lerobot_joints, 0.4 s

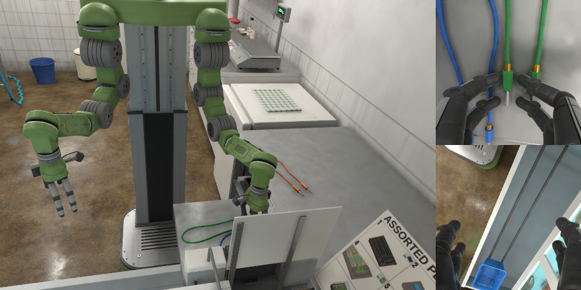R joints 20 -24 86 56 105 165 58, 442 -328 981, 0 0 -100, 90 44 0, 126, tips 18 -74 147, 18 74 147, -18 74 147, -18 -74 147. L joints 12 -1 52 53 132 132 130, 527 292 866, 0 0 -100, -98 -18 0, 21, tips 18 18 146, 18 -18 147, -18 -18 147, -18 19 147. Torso joints 736. Base. Camera 1242 -55 1694, -80 22 -55, 21 97 8
{"right_j1.pos": 19.9, "right_j2.pos": -23.6, "right_j3.pos": 85.7, "right_j4.pos": 56.0, "right_j5.pos": 104.8, "right_j6.pos": 165.0, "right_j7.pos": 58.5, "right_grip.pos": 100, "right_thumb_x.pos": 18.4, "right_thumb_y.pos": -73.9, "right_thumb_z.pos": 146.7, "right_index_x.pos": 18.4, "right_index_y.pos": 73.7, "right_index_z.pos": 146.7, "right_middle_x.pos": -18.4, "right_middle_y.pos": 73.7, "right_middle_z.pos": 146.7, "right_ring_x.pos": -18.4, "right_ring_y.pos": -73.7, "right_ring_z.pos": 146.7, "left_j1.pos": 11.9, "left_j2.pos": -1.3, "left_j3.pos": 52.5, "left_j4.pos": 53.1, "left_j5.pos": 131.8, "left_j6.pos": 131.5, "left_j7.pos": 130.2, "left_grip.pos": 17, "left_thumb_x.pos": 18.4, "left_thumb_y.pos": 18.5, "left_thumb_z.pos": 146.3, "left_index_x.pos": 18.4, "left_index_y.pos": -18.4, "left_index_z.pos": 146.7, "left_middle_x.pos": -18.4, "left_middle_y.pos": -18.3, "left_middle_z.pos": 146.6, "left_ring_x.pos": -18.4, "left_ring_y.pos": 18.9, "left_ring_z.pos": 146.6, "t1.pos": 736.3, "forward.pos": 0.0, "left.pos": 0.0, "turn_left.pos": 0.0}

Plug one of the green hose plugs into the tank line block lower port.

{"right_j1.pos": 19.9, "right_j2.pos": -23.5, "right_j3.pos": 85.6, "right_j4.pos": 56.0, "right_j5.pos": 104.8, "right_j6.pos": 165.1, "right_j7.pos": 58.5, "right_grip.pos": 100, "right_thumb_x.pos": 18.4, "right_thumb_y.pos": -73.8, "right_thumb_z.pos": 146.7, "right_index_x.pos": 18.4, "right_index_y.pos": 73.6, "right_index_z.pos": 146.7, "right_middle_x.pos": -18.4, "right_middle_y.pos": 73.6, "right_middle_z.pos": 146.7, "right_ring_x.pos": -18.4, "right_ring_y.pos": -73.6, "right_ring_z.pos": 146.7, "left_j1.pos": 7.8, "left_j2.pos": -0.9, "left_j3.pos": 51.3, "left_j4.pos": 54.1, "left_j5.pos": 131.8, "left_j6.pos": 131.9, "left_j7.pos": 134.1, "left_grip.pos": 17, "left_thumb_x.pos": 18.4, "left_thumb_y.pos": 18.5, "left_thumb_z.pos": 146.8, "left_index_x.pos": 18.4, "left_index_y.pos": -18.7, "left_index_z.pos": 147.0, "left_middle_x.pos": -18.4, "left_middle_y.pos": -18.6, "left_middle_z.pos": 146.9, "left_ring_x.pos": -18.4, "left_ring_y.pos": 18.9, "left_ring_z.pos": 146.7, "t1.pos": 736.3, "forward.pos": 0.0, "left.pos": -0.1, "turn_left.pos": 0.0}
